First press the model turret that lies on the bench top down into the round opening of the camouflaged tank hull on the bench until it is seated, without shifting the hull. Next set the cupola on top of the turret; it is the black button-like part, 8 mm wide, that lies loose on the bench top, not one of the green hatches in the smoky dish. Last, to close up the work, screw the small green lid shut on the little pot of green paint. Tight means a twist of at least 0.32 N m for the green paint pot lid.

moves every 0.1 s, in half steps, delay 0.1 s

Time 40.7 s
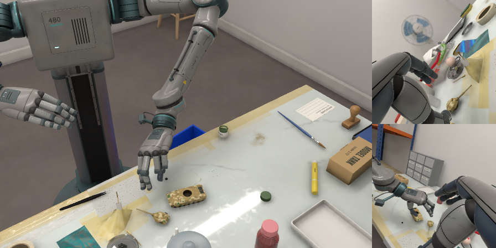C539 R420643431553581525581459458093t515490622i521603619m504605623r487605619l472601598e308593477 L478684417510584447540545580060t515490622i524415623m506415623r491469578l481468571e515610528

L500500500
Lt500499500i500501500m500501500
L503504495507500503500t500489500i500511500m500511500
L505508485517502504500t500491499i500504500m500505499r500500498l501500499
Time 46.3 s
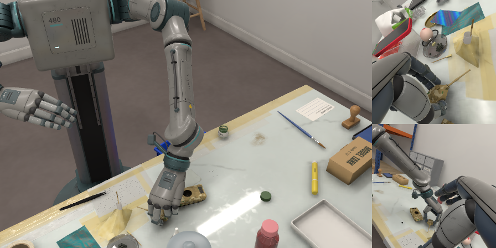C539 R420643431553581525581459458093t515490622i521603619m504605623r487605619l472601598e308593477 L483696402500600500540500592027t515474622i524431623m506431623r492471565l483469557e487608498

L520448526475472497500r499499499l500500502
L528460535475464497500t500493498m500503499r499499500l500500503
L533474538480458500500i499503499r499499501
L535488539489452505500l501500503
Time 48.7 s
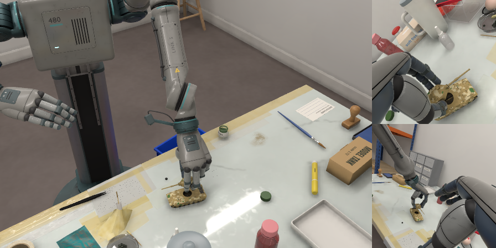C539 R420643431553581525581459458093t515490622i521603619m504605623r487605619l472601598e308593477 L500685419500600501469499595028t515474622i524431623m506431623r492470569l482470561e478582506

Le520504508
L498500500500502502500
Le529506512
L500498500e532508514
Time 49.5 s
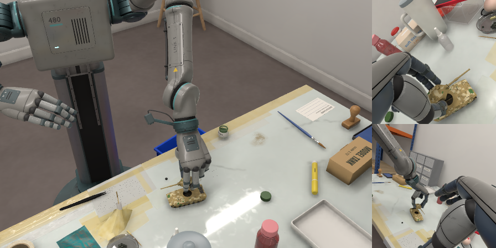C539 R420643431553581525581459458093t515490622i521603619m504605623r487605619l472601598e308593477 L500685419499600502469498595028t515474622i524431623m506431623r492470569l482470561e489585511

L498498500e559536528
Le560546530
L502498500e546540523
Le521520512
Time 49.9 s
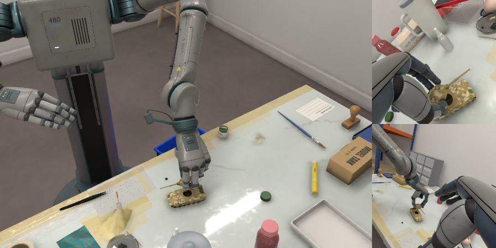C539 R420643431553581525581459458093t515490622i521603619m504605623r487605619l472601598e308593477 L500685420499600502469498595028t515474622i524431623m506431623r492470569l482470561e501593517

L500498498
hold
L500500500
L500504502
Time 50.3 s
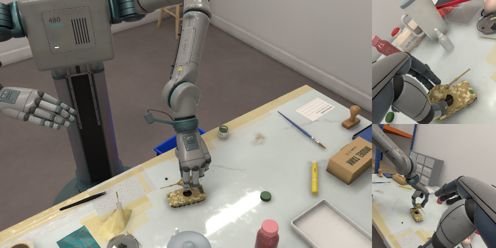C539 R420643431553581525581459458093t515490622i521603619m504605623r487605619l472601598e308593477 L500685419499600502469498595028t515474622i524431623m506431623r492470569l482470561e504596518

L504522501
L507542503
L507542503
L504530499
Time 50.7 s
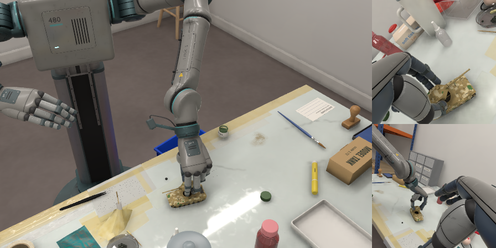C539 R420643431553581525581459458093t515490622i521603619m504605623r487605619l472601598e308593477 L501691420499600502469498595028t515474622i524431623m506431623r492470569l482470561e504597517

L500516500
hold
hold
Lt499493498m500502499l501499501
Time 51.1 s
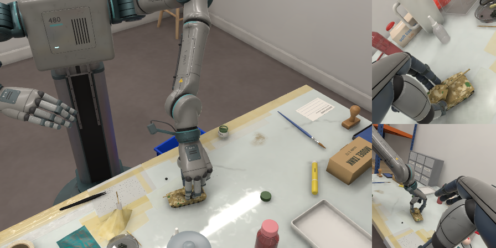C539 R420643431553581525581459458093t515490622i521603619m504605623r487605619l472601598e308593477 L501694420499600502469498595028t515474622i524431623m506431623r492470569l482470561e503599515

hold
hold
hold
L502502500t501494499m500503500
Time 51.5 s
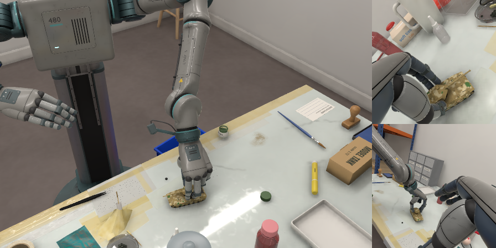C539 R420643431553581525581459458093t515490622i521603619m504605623r487605619l472601598e308593477 L501694420499600502469498595028t514474622i524431623m506430623r491470569l482469561e503599515

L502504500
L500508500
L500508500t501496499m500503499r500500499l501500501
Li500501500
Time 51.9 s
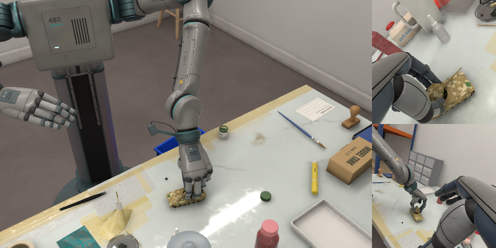C539 R420643431553581525581459458093t515490622i521603619m504605623r487605619l472601598e308593477 L501695420499600502469498595020t515469621i524433623m506433623r492470569l482469561e503599515

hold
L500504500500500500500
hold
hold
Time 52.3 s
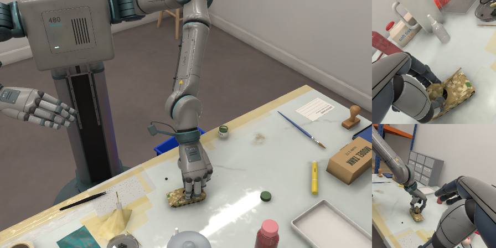C539 R420643431553581525581459458093t515490622i521603619m504605623r487605619l472601598e308593477 L501695419499600501469499595019t516467621i524434623m506433622r492470569l482469562e503599515

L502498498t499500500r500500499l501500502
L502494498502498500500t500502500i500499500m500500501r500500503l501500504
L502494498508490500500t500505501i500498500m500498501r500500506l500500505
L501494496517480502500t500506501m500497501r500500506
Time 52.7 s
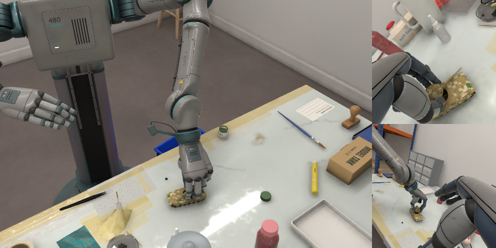C539 R420643431553581525581459458093t515490622i521603619m504605623r487605619l472601598e308593477 L501694419499600503467497595019t515468621i524434623m506434623r492470571l483469563e503599515

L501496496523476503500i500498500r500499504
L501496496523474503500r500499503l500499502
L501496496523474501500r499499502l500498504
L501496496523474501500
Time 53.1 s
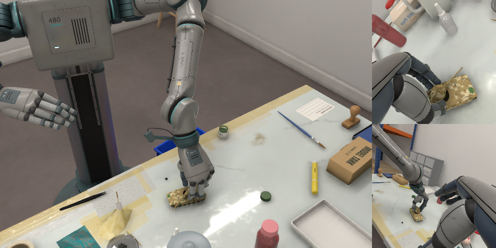C539 R420643431553581525581459458093t515490622i521603619m504605623r487605619l472601598e308593477 L502693419495598518451482585027t515473622i524431623m506432623r492469577l482469567e499600510

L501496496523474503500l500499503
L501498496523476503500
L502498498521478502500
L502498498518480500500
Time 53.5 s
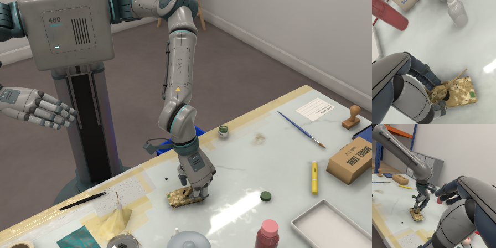C539 R420643431553581525581459458093t515490622i521603619m504605623r487605619l472601598e308593477 L501692419488594533436467570027t515474622i524431623m506432623r491469578l482468570e492604502

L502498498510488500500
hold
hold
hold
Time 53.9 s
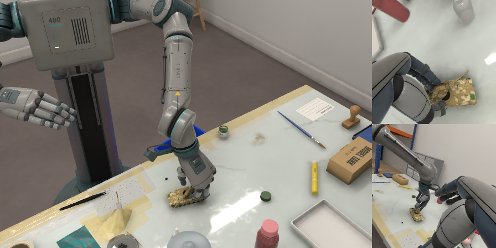C539 R420643431553581525581459458093t515490622i521603619m504605623r487605619l472601598e308593477 L501692419485591537431463562027t515474622i524431623m506432623r491469578l482468570e488608499

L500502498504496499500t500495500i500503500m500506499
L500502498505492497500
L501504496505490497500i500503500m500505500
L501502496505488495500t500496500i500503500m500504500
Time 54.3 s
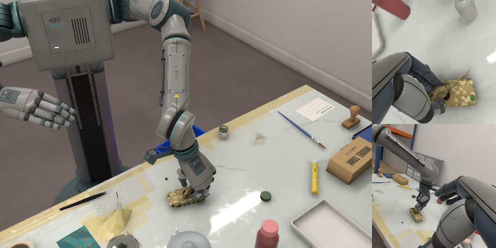C539 R420643431553581525581459458093t515490622i521603619m504605623r487605619l472601598e308593477 L501692418484591539428462559019t515470622i524434623m506437622r491469578l482468570e487609497

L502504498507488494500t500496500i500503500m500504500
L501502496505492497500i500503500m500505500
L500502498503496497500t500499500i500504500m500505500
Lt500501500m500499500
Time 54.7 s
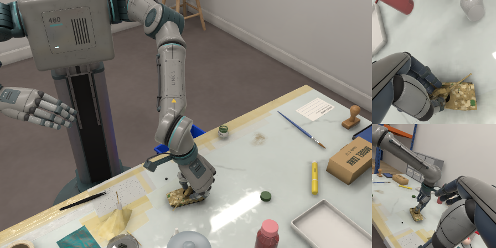C539 R420643431553581525581459458093t515490622i521603619m504605623r487605619l472601598e308593477 L501692418484589542423462551013t515467622i524438623m506440623r491469578l482468570e482613494

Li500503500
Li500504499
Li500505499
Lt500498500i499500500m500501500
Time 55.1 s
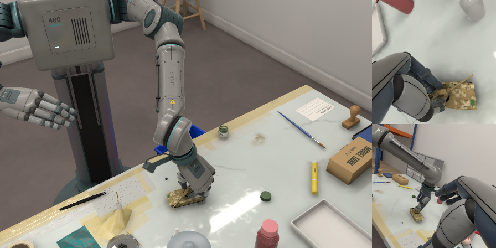C539 R420643431553581525581459458093t515490622i521603619m504605623r487605619l472601598e308593477 L501692418484589542423462551014t515469622i524441622m506439623r491469578l482468570e482613494

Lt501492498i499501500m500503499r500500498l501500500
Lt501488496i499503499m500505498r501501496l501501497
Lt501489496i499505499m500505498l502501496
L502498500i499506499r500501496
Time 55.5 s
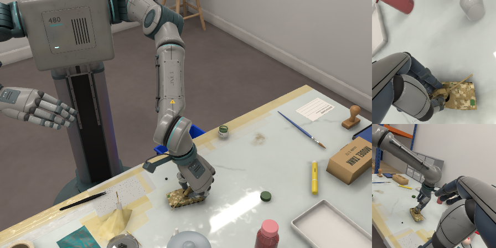C539 R420643431553581525581459458093t515490622i521603619m504605623r487605619l472601598e308593477 L501692418484589542423462551011t515466622i524440622m506440623r492470576l483469567e482613494

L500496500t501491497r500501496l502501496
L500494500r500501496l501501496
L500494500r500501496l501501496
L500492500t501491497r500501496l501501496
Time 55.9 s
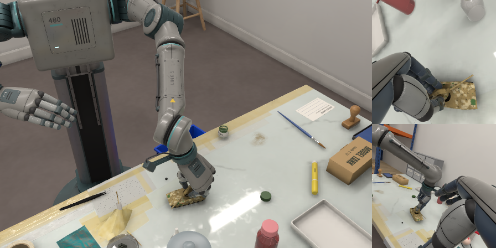C539 R420643431553581525581459458093t515490622i521603619m504605623r487605619l472601598e308593477 L501692418484589542423463551011t515466622i523441622m507440623r492471573l484470563e482613494

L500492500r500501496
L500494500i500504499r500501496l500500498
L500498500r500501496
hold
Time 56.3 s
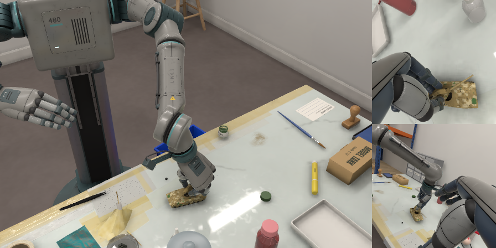C539 R420643431553581525581459458093t515490622i521603619m504605623r487605619l472601598e308593477 L501690418484590542423463551011t515466622i524441622m507440623r492472569l484470559e482612494

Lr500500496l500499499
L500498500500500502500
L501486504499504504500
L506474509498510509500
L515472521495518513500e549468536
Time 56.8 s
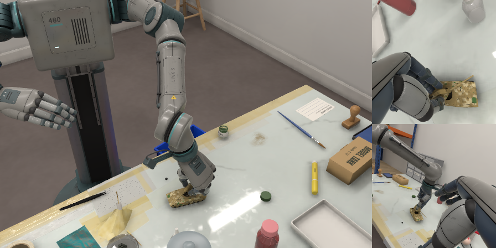C539 R420643431553581525581459458093t515490622i521603619m504605623r487605619l472601598e308593477 L501689418483589542424461552011t515466622i524441622m507440623r492472566l483470557e483611495

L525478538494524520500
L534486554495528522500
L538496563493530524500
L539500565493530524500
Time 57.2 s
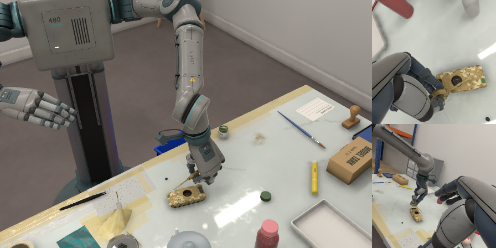C539 R420643431553581525581459458093t515490622i521603619m504605623r487605619l472601598e308593477 L507685426479588542439455565011t515466622i524441622m507440623r492472566l483469557e496604506

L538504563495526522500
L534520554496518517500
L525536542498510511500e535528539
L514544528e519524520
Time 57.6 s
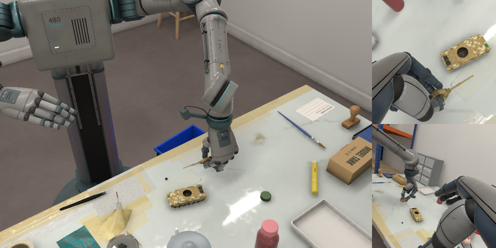C539 R420643431553581525581459458093t515490622i521603619m504605623r487605619l472601598e308593477 L515687440474587542461450577011t515466622i524441622m507440623r492472566l483469557e510605521

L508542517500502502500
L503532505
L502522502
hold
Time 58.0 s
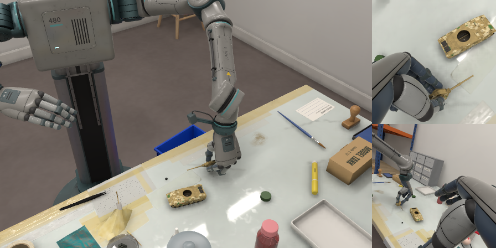C539 R420643431553581525581459458093t515490622i521603619m504605623r487605619l472601598e308593477 L517696444473586543464449578011t515466622i524441622m507440623r492472566l483469557e512610523

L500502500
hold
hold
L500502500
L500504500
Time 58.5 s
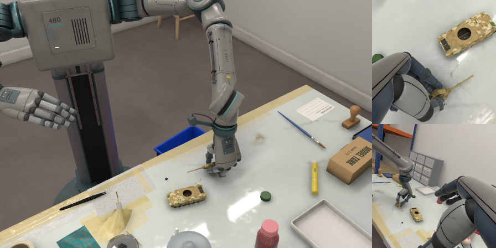C539 R420643431553581525581459458093t515490622i521603619m504605623r487605619l472601598e308593477 L517697444473586543464449578011t515466622i524441622m507440623r492472566l483469557e512610523

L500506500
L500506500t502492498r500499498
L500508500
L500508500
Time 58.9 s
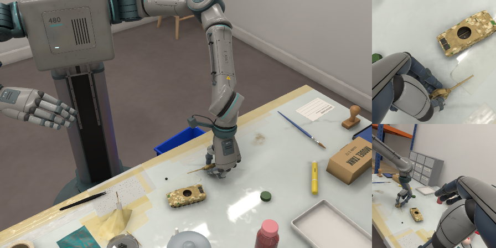C539 R420643431553581525581459458093t515490622i521603619m504605623r487605619l472601598e308593477 L517698444473586543464449578011t515467622i524441622m507440623r492472565l483469557e512610522

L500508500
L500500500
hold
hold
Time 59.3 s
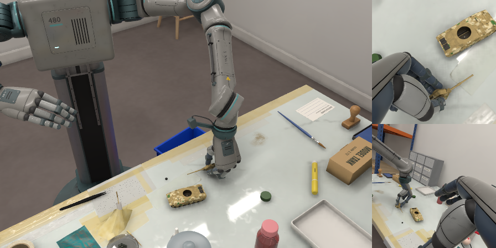C539 R420643431553581525581459458093t515490622i521603619m504605623r487605619l472601598e308593477 L517698444473586543464449578011t516467622i524441622m507441622r492471565l483469557e512610522

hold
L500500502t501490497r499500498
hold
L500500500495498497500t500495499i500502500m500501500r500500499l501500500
